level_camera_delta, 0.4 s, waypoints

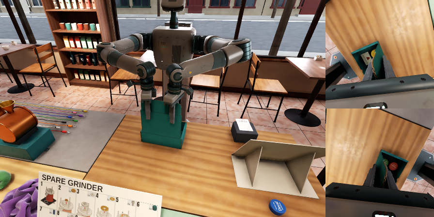R -82 555 763, -1 100 0, 3 0 100, 24. L 52 556 725, 0 100 0, -50 0 -87, 22. Base. Camera 756, 0 56 83, 100 1 0

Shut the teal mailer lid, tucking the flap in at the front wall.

R499500527501499499582 L514500523501501500583 B500500500
